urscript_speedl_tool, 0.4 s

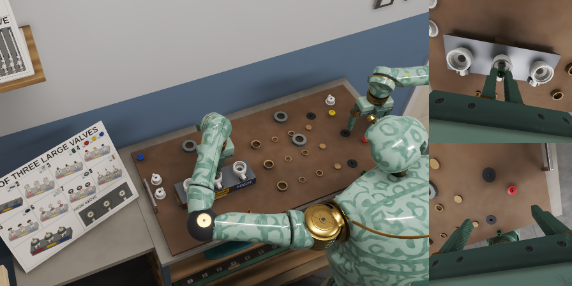R 537 1204 1071, 0 100 0, 97 0 23, 110. L 8 1228 889, -1 100 0, 94 1 34, 15. Base. Camera 1348, 0 78 63, 100 -1 0

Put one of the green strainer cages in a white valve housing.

speedl(in_tool([0.000, 0.000, 0.000, 0.00, 0.00, 0.00]), a=5) # right
rq_move(0) # right
speedl(in_tool([0.001, 0.008, 0.027, 0.17, 0.04, 0.00]), a=5) # left
rq_move(223) # left
set_base([0.000, 0.000, 0.000])
